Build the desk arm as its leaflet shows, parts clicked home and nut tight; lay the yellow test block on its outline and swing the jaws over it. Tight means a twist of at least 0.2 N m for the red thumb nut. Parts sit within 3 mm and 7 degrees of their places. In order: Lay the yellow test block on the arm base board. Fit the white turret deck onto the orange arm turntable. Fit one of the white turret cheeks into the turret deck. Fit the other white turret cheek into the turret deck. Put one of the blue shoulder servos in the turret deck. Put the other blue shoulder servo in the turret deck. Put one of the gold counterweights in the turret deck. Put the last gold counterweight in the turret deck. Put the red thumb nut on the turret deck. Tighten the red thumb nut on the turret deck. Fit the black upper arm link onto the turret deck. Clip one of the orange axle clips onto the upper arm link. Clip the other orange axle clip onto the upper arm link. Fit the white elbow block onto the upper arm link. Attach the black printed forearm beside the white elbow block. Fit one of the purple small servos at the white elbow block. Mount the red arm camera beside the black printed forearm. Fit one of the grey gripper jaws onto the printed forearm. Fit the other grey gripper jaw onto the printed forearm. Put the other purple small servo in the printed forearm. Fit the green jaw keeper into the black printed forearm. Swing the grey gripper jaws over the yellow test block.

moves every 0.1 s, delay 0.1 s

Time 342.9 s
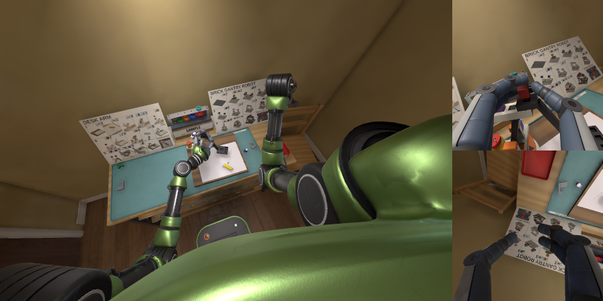C560 R564632396507592538420528447034t500474645i512525647m488525646e547647305 L472664371509498600593536492010t500514645i512493643m488480647e444656230

L499506499t500494498i500498501m500515495
L500506499t500493498
L500505499t500494498m500513496
hold
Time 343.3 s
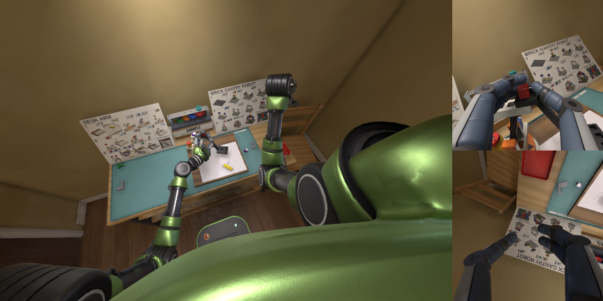C560 R564632396507592538420528447034t500474645i512525647m488525646e548647305 L472665371509498600593536493012t500515645i512490644m488480647e444656231

L500504499500500500500t500495498i500499500m500512496
Lt500496499
hold
Lm500514495
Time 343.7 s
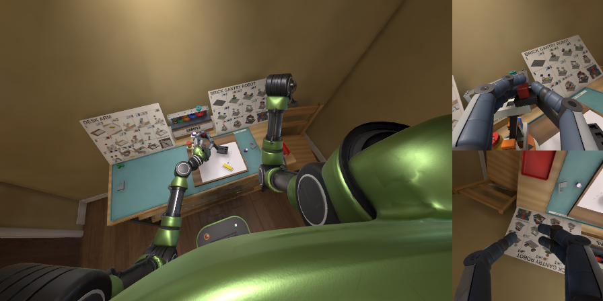C560 R564632396507592538420528447034t500474645i512525647m488525646e547647305 L472666371509497600593536493012t500514645i512489644m488480647e444656231

hold
L500499499500500500500
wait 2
L500500499t500495498m500512496
L500499499
